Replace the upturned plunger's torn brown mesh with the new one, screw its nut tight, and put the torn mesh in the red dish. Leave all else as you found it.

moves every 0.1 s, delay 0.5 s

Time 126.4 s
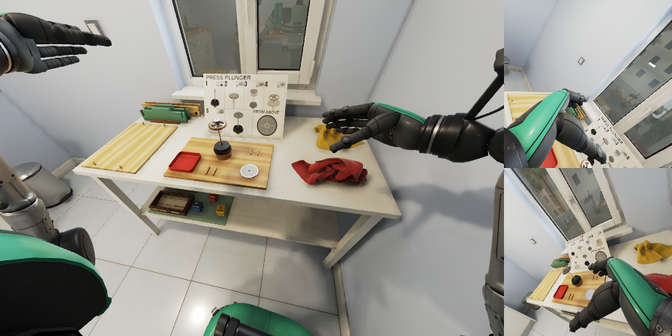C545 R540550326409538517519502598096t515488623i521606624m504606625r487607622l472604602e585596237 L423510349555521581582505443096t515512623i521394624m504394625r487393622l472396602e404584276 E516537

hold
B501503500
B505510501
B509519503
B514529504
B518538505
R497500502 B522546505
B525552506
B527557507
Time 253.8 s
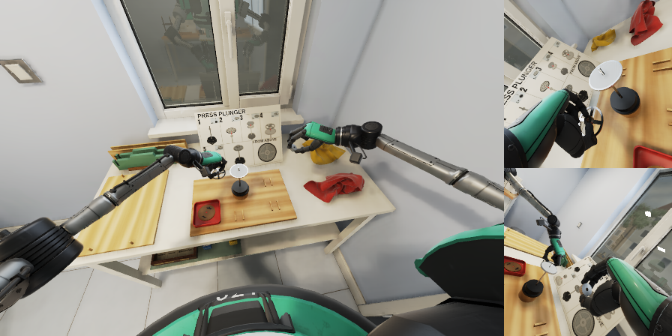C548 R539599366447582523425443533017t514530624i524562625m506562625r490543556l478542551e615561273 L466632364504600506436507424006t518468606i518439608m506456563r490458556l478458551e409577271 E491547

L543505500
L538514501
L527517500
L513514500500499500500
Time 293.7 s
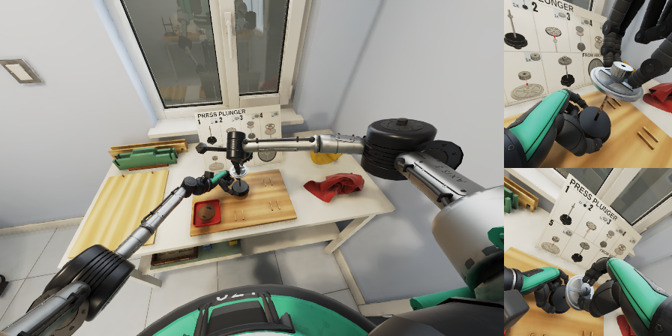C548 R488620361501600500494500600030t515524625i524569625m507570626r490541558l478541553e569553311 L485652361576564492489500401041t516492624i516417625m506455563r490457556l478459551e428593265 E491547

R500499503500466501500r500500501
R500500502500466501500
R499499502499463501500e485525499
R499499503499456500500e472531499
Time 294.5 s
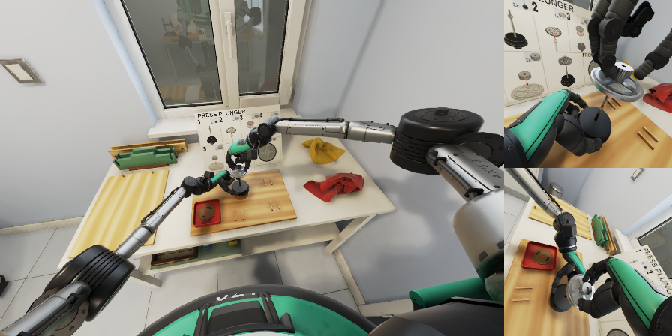C548 R489620361501600501404501529032t515523625i524570625m507570626r490540566l479539559e578548310 L485652361576564492489500401041t516492624i516417625m506455563r490457556l478459551e428593265 E491547

R499499501500480499500
hold
hold
hold
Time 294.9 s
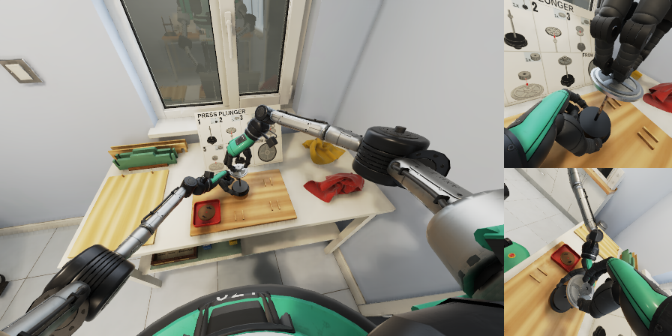C548 R489620361500600500406500466032t515523625i524570625m507570626r490540566l479539559e563557311 L485651361576564492489500401041t516492624i516417625m506455563r490457556l478459551e428593265 E491547

hold
R500501501500501500500t500502500m500497500
R500501501500502500500t500506500i500496501m500494500
R501501501500502500500
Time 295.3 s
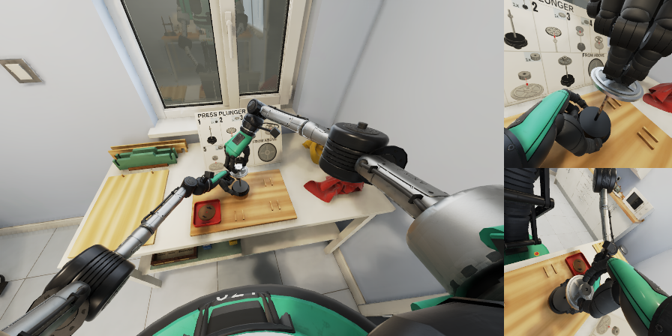C548 R488620361499600500422500437032t515523625i524570625m507570626r490540566l479539559e548555311 L485652361577564492489500401041t516492624i516417625m506455563r490457556l478459551e429593265 E491547

R500500501500502500500t500505500i500495500m500494500
R501501501500503500500t500505500i500493500m500499500
R501501501t500505500i500493500m500500499
R501501501500502500500t500503499i499498499m499496498
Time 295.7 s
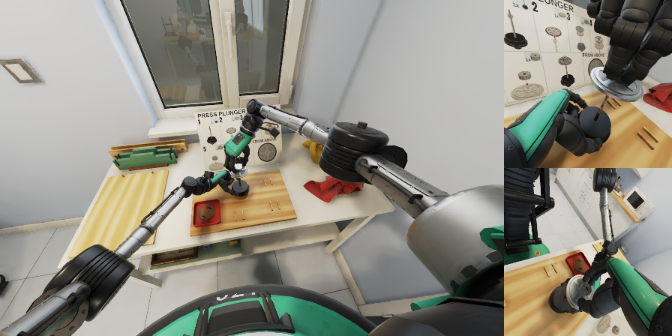C548 R488620361500600500422500438031t515523625i524570625m507569626r490540566l479539559e548555311 L485652361576564492489500401041t516492624i516417625m506455563r490457556l478459551e428593265 E491547

R501501501500506500500t501508497i499496498m499491497r500500498l500500499
R501501501500521500500t501514495i498493497m499489496r500500497l501500497
R501501501500537500500t502516494i498491497m500489496
R501500500500546500500t502515495r500500497l501501497e556501493
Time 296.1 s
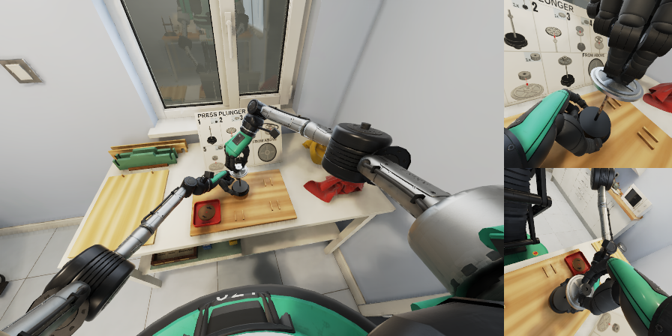C548 R488620361500600500420500440020t515529625i524565626m507565626r490540566l479539559e550556311 L485652361576564492489500401041t516492624i516417625m506455563r490457556l478459551e428593265 E491547

R502500500500547500500r500500497
R501500500500546501500r500500497l500500498
R501500500500543501500r500500497l500500498
R501501499500540501500
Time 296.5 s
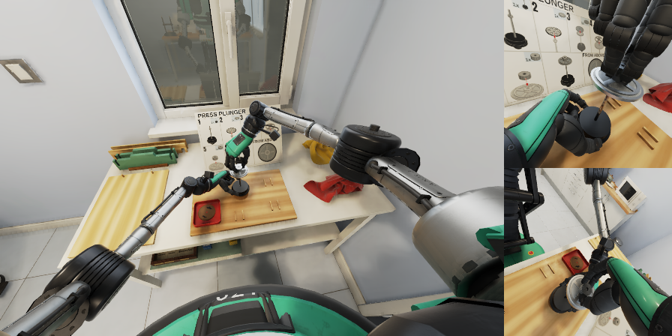C548 R489620361500600500412501452017t515531624i524564626m506563625r490540565l479539558e557557311 L486652361577564492489500401041t516492624i516417625m506455563r490457556l478459551e429593265 E491547

R501501499500539501500r500501497l500501498
R501500500500540500500
R500500500500541500500
R500500500501544500500r499501499l500501498
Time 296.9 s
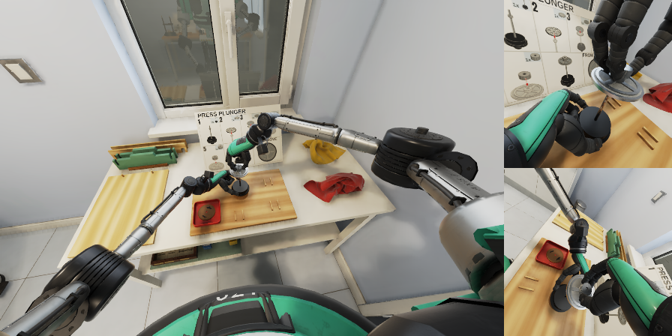C548 R489620361501600500401501516017t515532624i524563625m506563625r490540561l479540555e576556308 L485651361577564492489500401041t516492624i516417625m506455563r490457556l478459551e428593265 E491547

R500500501501551499500
R500500501500556499500e465513505
R499500501500558500500t501515496m500491497r500501499
R499500502501558499500
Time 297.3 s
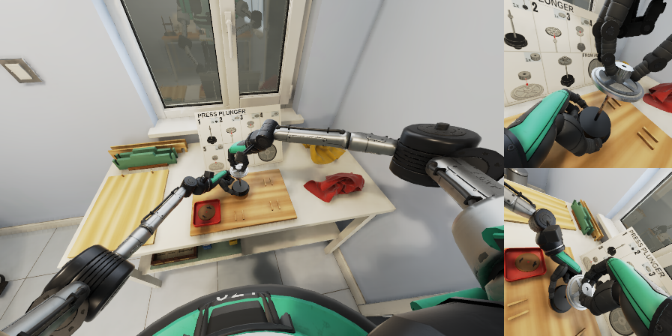C548 R489620361500600499426500567017t515532624i524563625m506563625r490541558l479541553e581553307 L485651361577564492489500401041t516492624i516417625m506455563r490457556l478459551e428593264 E491547

R500500502500559499500e444510502
R500499501500550499500
R500499500500528498500
hold
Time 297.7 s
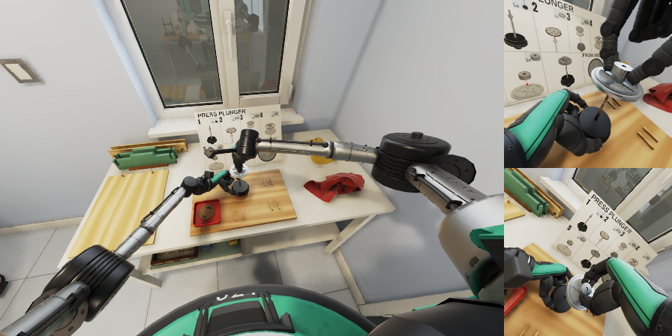C548 R489620361499600499487501599017t516531624i524563625m506563625r490542557l478542551e572559308 L485651361577564492489500401041t516492624i516417625m506455563r490457556l478459551e428593265 E491547

hold
R501500500500500500500
hold
Rt501510497i499496499m499495498
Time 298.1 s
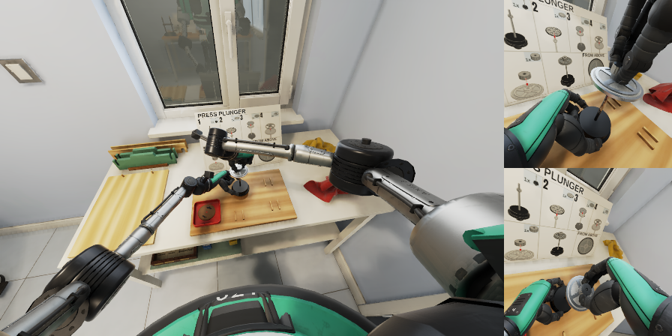C548 R488620361499600500562501578017t515530624i523562625m507562625r490542556l478542551e552563309 L485651361577564492489500401041t516492624i516417625m506455563r490457556l478459551e428593265 E491547

R501500501500499500500t500502500i500499500m500499500 L501506498
R501500501500497500500t500499500i500501500m500501500 L501507498t498466495
R501500500500495500500t500499500i500501500m500502500 L501508498
R501500500500486500500t500498500i500502500m500502500 L501509498
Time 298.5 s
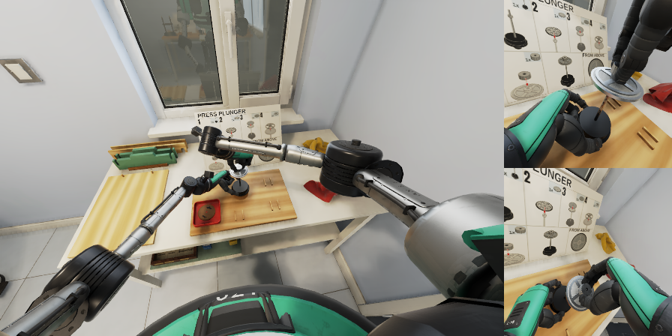C548 R488620361500600500568500573017t514530624i523562625m507563626r490542556l478542551e549563308 L485651361576564492489500401041t516492624i516417625m506455563r490457556l478459551e428593264 E491547

R500500501500467500500t500498500i500502500m500503500
R501500501500450500500t500495500i500506500m500506500r500499502l500499502e546490502 L501510498
R502501501500443500500i500506500r500499504l500499503
R502500501499442500500i500503500l501498506 Lt501466494
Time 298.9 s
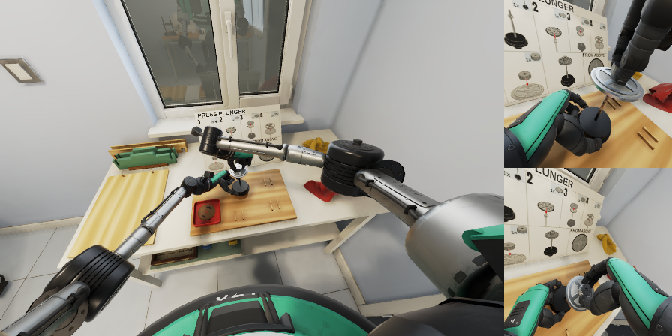C548 R488620361500600500566500575020t515528625i524564625m507564626r490542556l478542551e550563308 L485651361577564492489500401041t516492624i516417625m506455563r490457556l478459551e428593265 E491547

R501501501499442501500r500499506l500499504e541485495
R500500501499445501500
R500500501499452501500r500499505l500500502e519481499
R501500502499457501500r500500502
